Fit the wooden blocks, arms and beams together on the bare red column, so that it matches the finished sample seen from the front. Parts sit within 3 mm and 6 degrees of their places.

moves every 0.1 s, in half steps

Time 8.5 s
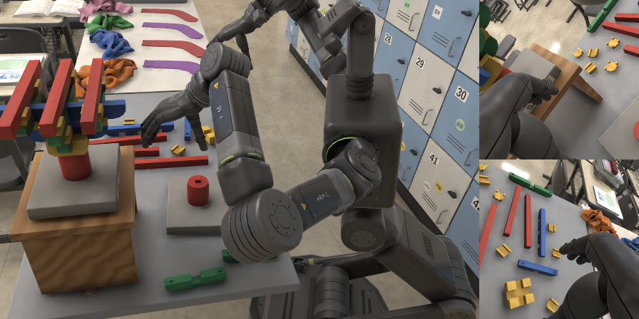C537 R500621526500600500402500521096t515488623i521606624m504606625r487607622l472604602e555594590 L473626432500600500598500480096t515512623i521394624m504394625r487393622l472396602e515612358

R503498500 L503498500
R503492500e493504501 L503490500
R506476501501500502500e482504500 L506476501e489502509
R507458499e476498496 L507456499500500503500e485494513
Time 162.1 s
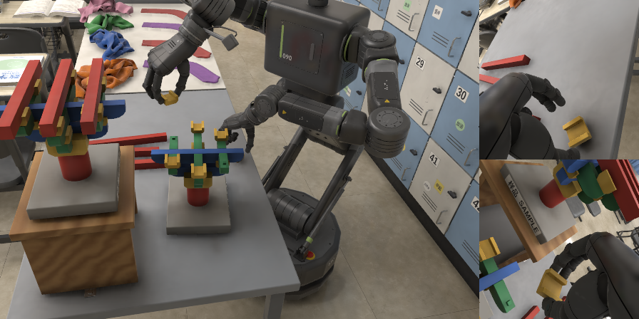C537 R465612461488598516417499444029t516523624i524567626m507568625r490543556l478541551e478577545 L508679508500600500582500442058t515490624i524417626m506417625r490460566l479461559e595628456

R507554521502540499500
R503576510502542499500
R499578506500542500500e515558464
R501576504501540502500e516562466
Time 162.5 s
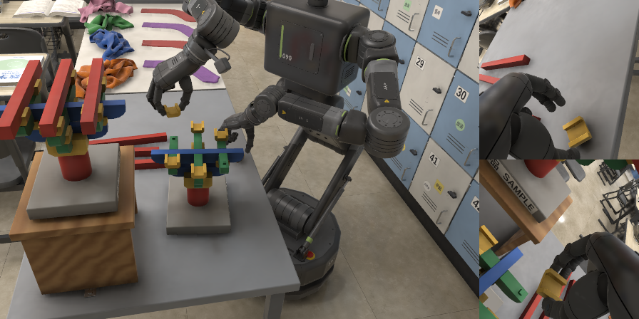C537 R466625463494598519405500469029t516523624i524567626m507568625r490543556l478541551e480583540 L508679508500600500582500442058t515490624i524417626m506417625r490460566l479461559e595628456

R501572507500538500500
R502558506500530500500
R499546506500520500500
R501524504
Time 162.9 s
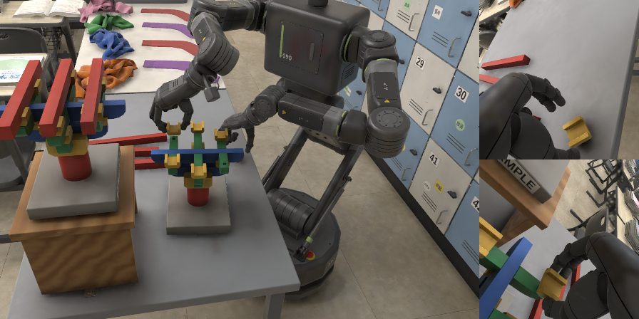C537 R466637464498598520401500489029t516523624i524567626m507568625r490543556l478541551e483592536 L508679508500600500582500442058t515490624i524417626m506417625r490460566l479461559e595628456

hold
hold
R500498503t502514497i499492498m499494499l500501500
hold
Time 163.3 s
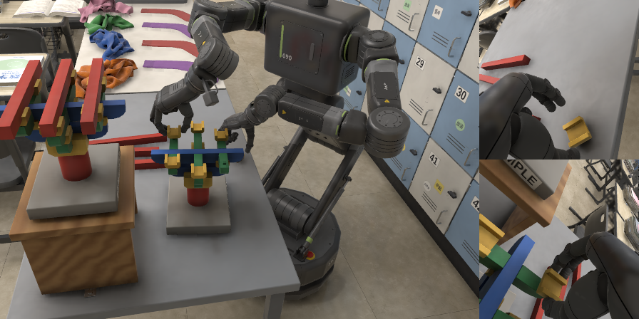C537 R466638464498598521400500490029t516523624i524567626m507568625r490543556l478541551e483593536 L508679508500600500582500442058t515490624i524417626m506417625r490460566l479461559e595628456

R500498503
L500498503
R498496504 L498498504
hold
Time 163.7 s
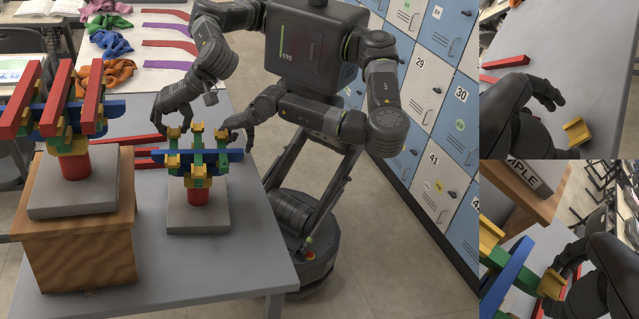C537 R466638464498598521400500490029t516523624i524567626m506568626r490543556l478542551e483593536 L508679508500600500582500442058t515490624i524417626m506417625r490460566l479461559e595628456

L498498504
hold
R501498504
hold
R499500506
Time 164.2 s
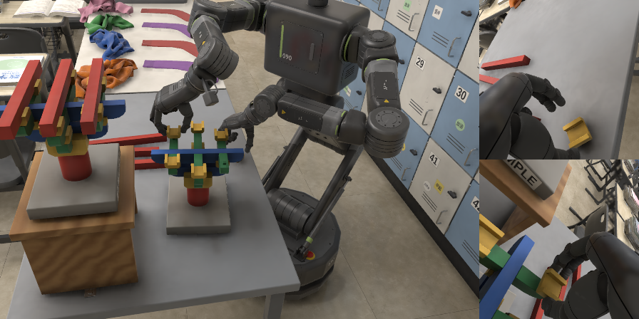C537 R466638464498598521400500490029t516523624i524567626m506568626r490543556l478542551e483593536 L508679509500600500582500442058t515490624i524417626m506417625r490460566l479461559e594628456

R499500506500500503500
R498502507
R498504504500500503500
R498506504
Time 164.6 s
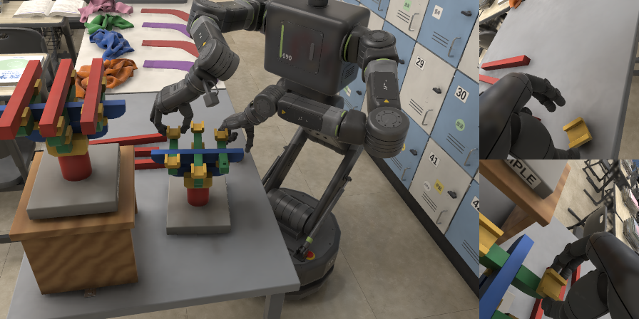C537 R466639464497598521401499490029t516523624i524567626m506568626r490543556l478542551e482593536 L508679509500600500582500442058t515490624i524417626m506417625r490460566l479461559e594628456

R500508503
R500506503
hold
hold
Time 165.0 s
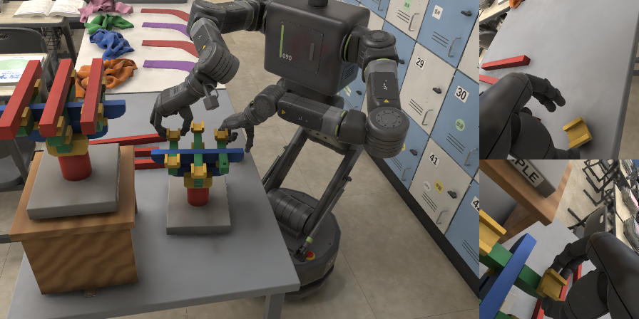C537 R466640464496598521401498490029t516523624i524567626m506568626r490543556l478542551e482594536 L508679509500600500582500442058t515490624i524417626m506417625r490460566l479461559e594628456

hold
Rt500507499i499496499m500497499 L501520502t500494500i500505500m500505500
R501500504t501500500i500499500m500499500 L500540500t500489500i500511500m500511500
Rt500499500i500501500m500501500 L500552500499498498500t500488500i500512500m500512500
R500502503t500499500i500502500m500502500 L500542503t500489500i500513500m500512500
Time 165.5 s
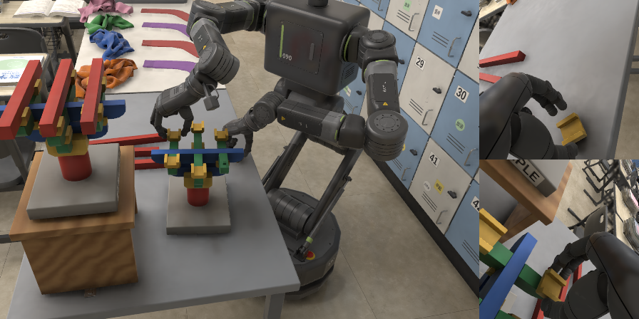C537 R466641464496598520401498490032t516521624i524568626m506568626r490543556l478542551e482594536 L508685508500600500582500442040t515481625i524427626m506426625r490460566l479461559e595632456

R500498503t500499500i500503500m500503500 L500524503t500491500i500506500m500505500
R500494503t500498500i500503500m500503500 Lt500497500i500505500m500505500
R498480504t499492500i500510500m500509500r500498504l500498503 Lt500498499i500503499m500501499
R495466507498498501500t499493500m500509500l500499503 Lt501493498i499506499m500504499r500499498l500499499
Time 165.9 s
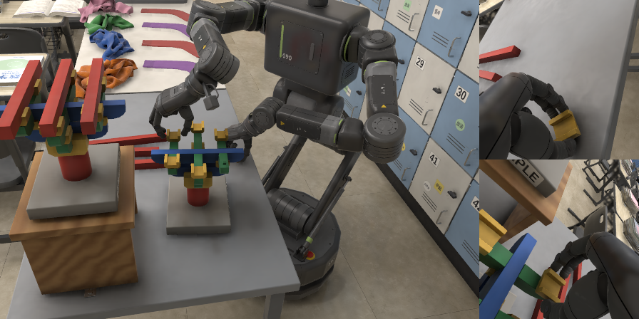C537 R466640464496598521401498490039t516519624i524573626m506573626r490543556l478542551e482594536 L508688508500600500582499443031t515478625i524432626m506431625r490460566l479461559e595633457

R486456514494488499500t499496500r500498507l501498505 Lt502486496i499507498m500505498r500500497l501500497
R475458526493476498500l501499502
R461478538490466498500r500500503l501498504e412474570 Lt501485497i499509498m500507498r500500497l501499497
R455502545489462496500r500500502e404490582 L498496504r500500497l501500497
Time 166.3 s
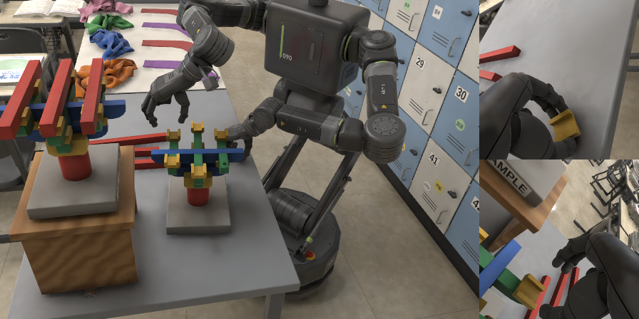C537 R462633468494599516403498477050t515515624i524579626m506580626r490541563l479539556e472589544 L508688508500600500582499443029t515476624i524432626m506432625r490460563l479461556e595633457

R453524547489460496500r500500502e408504584 L500478503
R455534543491460495500r500500502l500500502 L500458503r500500497l500500498
R456536541491460495500r500500502 L501430502500494500500e498462488
R456536541491460492500i500499500 L501412502500488500500t502485496r500499497l500499498e498452488
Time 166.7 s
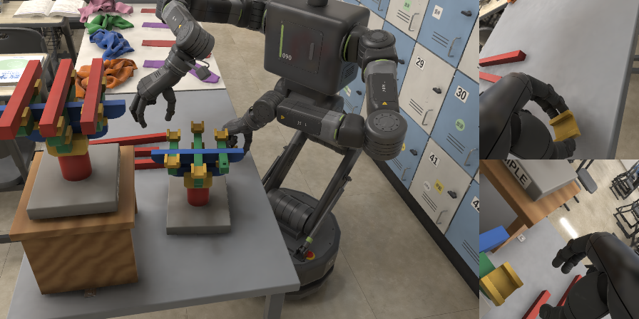C537 R453639475494600508412498453050t515515624i524580626m506580626r490541565l478539559e455591560 L508682509500600500583499444029t515477624i524433626m507432625r490460559l479460554e594630456

R458536543491460492500 L501392502500482500500e497442487
R456536541491460492500 L500382503500480500500e494438489
R456538541491460492500 L500376500500478500500t502485497r499499498l500499499
R455536540491460492500 L499372493500478500500
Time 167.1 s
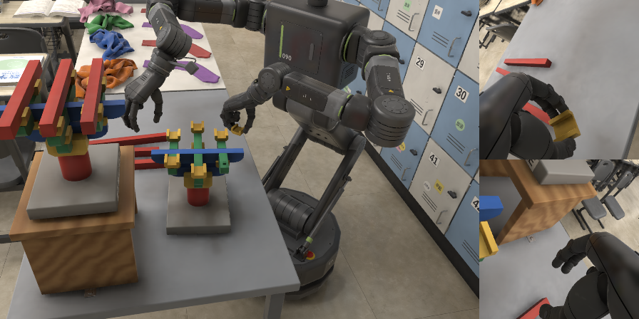C537 R444647483498600501428499431050t515515624i524579626m506580626r490541566l478539559e445598577 L508660508500600500589500455029t515477624i524433626m507432625r490459557l479460552e594618454

R457538539492462491500 L498378476500478500500
R457538539494462489500 L495390453500478500500r500498499l500499499
R455538537494460489500 L490410422502478499500
R455536537494460489500e488530557 L488432401502478499500
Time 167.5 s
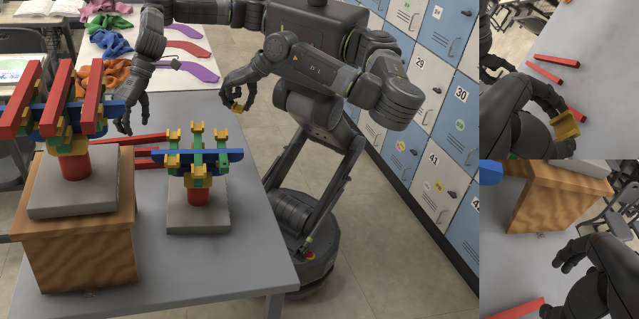C537 R436654490505600497448499414050t515515624i524579626m506580626r490541566l478539559e440605591 L507639500500600500595500468029t515477624i524433626m507432625r490457556l478458551e595607453

R457538536494460489500e491528549 L487452387499478498500e523480499
R455536537494460489500 L486464379497476500500e520482499
R455536537495460488500 L485470378500476500500e516484500
R458538537497460490500 L485472378500478500500
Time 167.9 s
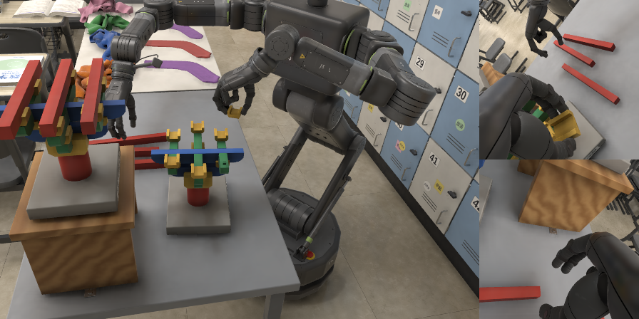C537 R428661496512599495469499405050t515515624i524579626m506580626r490541566l478539559e439611599 L504632481501600500598499481029t515477624i524433626m507432625r490457556l478458551e599604453

R457540536498460488500 L485470378500478500500
R460544536500460490500 L485474378498478501500
R461544532501460489500 L486486382498478501500
R466546528501460489500 L487500387498478501500
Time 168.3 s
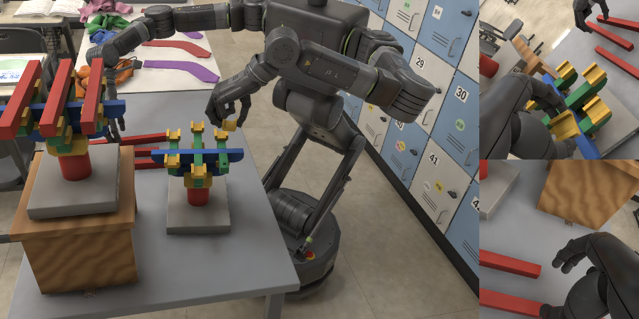C537 R419670503521598500498500400050t515515624i524579626m506580626r490541566l478539559e439618598 L500627454500600501600500498029t515477624i524433626m507432625r490457556l478458551e598603453

R475546520501470492500 L491528411497480500500
R486544514499480496500 L496550441497484500500
R495528509 L498556473498488501500e503520497
R499512506 L501544492
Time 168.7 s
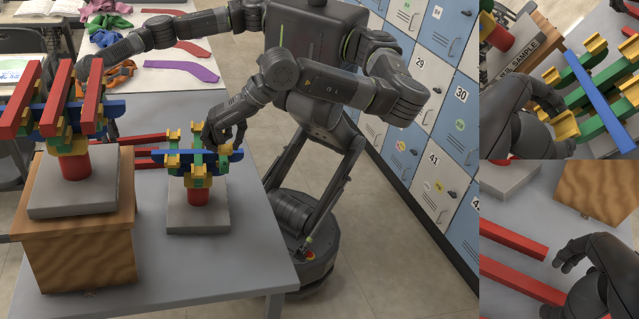C537 R415679506526597503513499401050t515515624i524579626m506580626r490541566l478539559e441624591 L498635441501600500600499509029t515477624i524433626m507432625r490457556l478458551e597606453

L503524500
hold
hold
hold
hold
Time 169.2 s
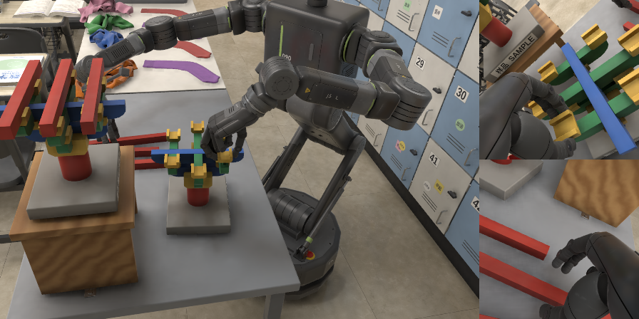C537 R415679507525597503513500401050t515515624i524579626m506580626r490541566l478539559e441624591 L499638441500600500600500510029t515477624i524433626m507432625r490457556l478458551e598607453

R503496500
R504496499 L503496500
hold
L503498500500498500500
L503498500
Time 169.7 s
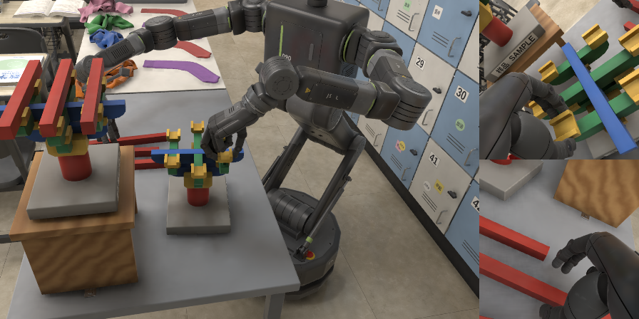C537 R416679506525597503513500401050t515515624i524579626m506580626r490541566l478539559e441624591 L499638440500600500599500511029t515477624i524433626m507432625r490457556l478458551e598607453

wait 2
Rt500502500i500498500m500498500 L501500502500498500500
Rt500507499i500496499m500496499r500500499 L501504502500494500500
Rt500502500i500498500m500498500r500499500 L501506502
Rt500507499i500496499m500496499r500500499 L501506502
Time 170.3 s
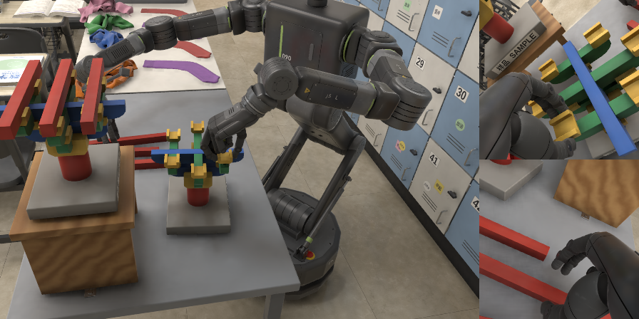C537 R416679506525597503513500401043t515518624i524576625m506577625r490541565l478539559e441624591 L499639440500600500599500513029t515477624i524433626m507432625r490457556l478458551e598607453

Rt500499500i500501500m500499500r500500501 L503506500
Ri500501500 L503506500
Ri500501500 L500504500500502500500
L498502501
